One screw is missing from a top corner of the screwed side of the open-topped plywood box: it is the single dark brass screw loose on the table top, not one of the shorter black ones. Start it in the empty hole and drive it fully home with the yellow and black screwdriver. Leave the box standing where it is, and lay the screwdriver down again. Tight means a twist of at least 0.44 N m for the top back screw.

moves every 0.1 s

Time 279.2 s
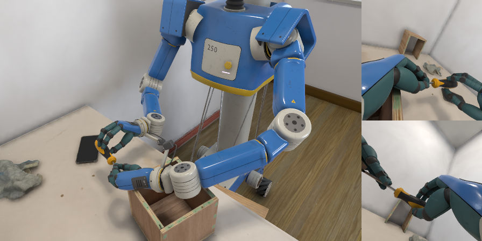C536 R441646411440534428469407482026t515525624i524565625m506567625e465658533 L455646388447538576583502556000t516460624i523450625m507446626e575618398

R499496497511500484500t503522494i498489497m500489496 Lt499506501i500491501m500494500
R498494496513499480500t503524492i499488496m500488495 Lt499505501m500496500
R498494496514499479500t503525492e493496488 Lt499502500m500499500
R498494496516498478500t503526492i499488497m499488496e487491482
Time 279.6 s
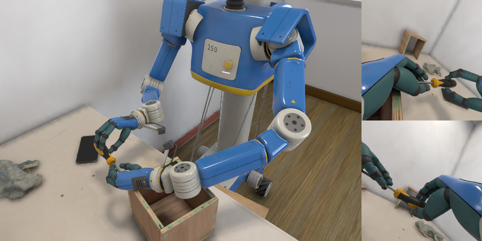C536 R440646410451559435448421467024t514525624i524563624m507566624e466658530 L455646388447538576583502556010t515466625i523441626m507440625e575618398

R497494496518498476500i498490497e484488476
R497494495520499472500e485484468
R496495495521500469500e486481460
R496496495523500467500t504527491e488476455
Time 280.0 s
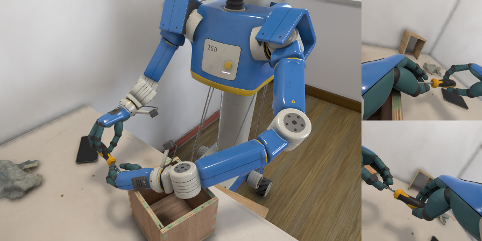C536 R439645409480587455425457450023t514525624i523562624m506565624e460652518 L455646388447538576583502556010t515466624i523441626m507441625e575618398

R496498495524500466500e490473452
R495498495524500465500e491468451
R495499495524500464500 Lt500495500i500506500m500505500
R496500495524500464500
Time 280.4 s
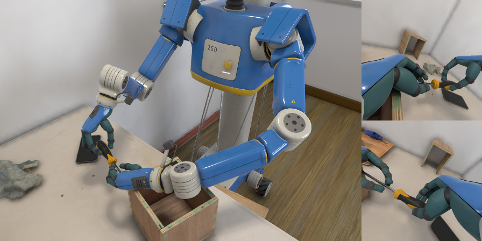C536 R439645409525596486418514445023t514525624i523562624m506565624e456640500 L455646388447538576583502556008t515465624i524442626m507442625e575618398

R497502495524500464500e486454461 Lt500495500i500506499m500505500
R497502495523501466500e486451466 Li500505499m500505500
R497502496520501471500 Lt501497499i500502499m500501499
R499501497513501481500 Lt501493497i499502499m499501498
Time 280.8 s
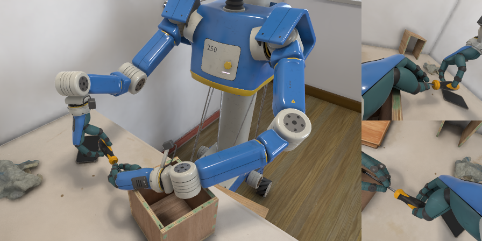C536 R439645409566574514437565458023t514525624i523562624m506565624e452622485 L455646388447538576583502556000t515463625i524449625m507447626e575618398

R501500498504501494500t503520494i500493498m500492497
R502499499493501510500t501507498i500498499m500497499 Lt500492498i500502500m500502500
R503498500484500523500t500499500i500501500m500501500 Lm500502500
R504497501479500531500t500497500i499503500m500503500
